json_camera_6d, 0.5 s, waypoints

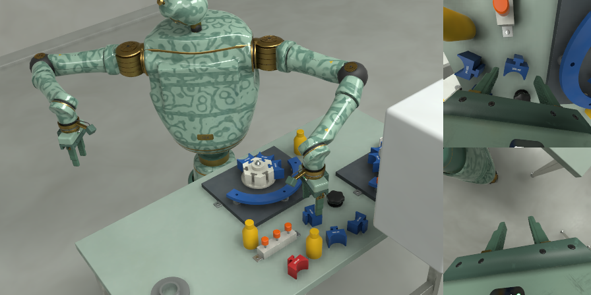R -480 34 1866, 8 80 59, -19 60 -78, 47. L 282 172 1723, 7 79 61, -33 -55 76, 75. Base. Camera 1244, -8 -80 -59
{"right": {"position": [-0.480, 0.034, 1.866], "rotation": [0.978, 0.049, -0.201, -0.190, 0.595, -0.781], "gripper": 0.047}, "left": {"position": [0.282, 0.172, 1.723], "rotation": [-0.941, 0.258, -0.221, -0.331, -0.553, 0.765], "gripper": 0.075}, "base": [0.000, 0.000, 0.000]}

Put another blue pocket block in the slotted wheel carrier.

{"right": {"position": [-0.479, 0.033, 1.866], "rotation": [0.978, 0.049, -0.201, -0.190, 0.595, -0.781], "gripper": 0.047}, "left": {"position": [0.293, 0.206, 1.747], "rotation": [-0.944, 0.253, -0.214, -0.321, -0.540, 0.778], "gripper": 0.075}, "base": [0.000, 0.000, 0.000]}
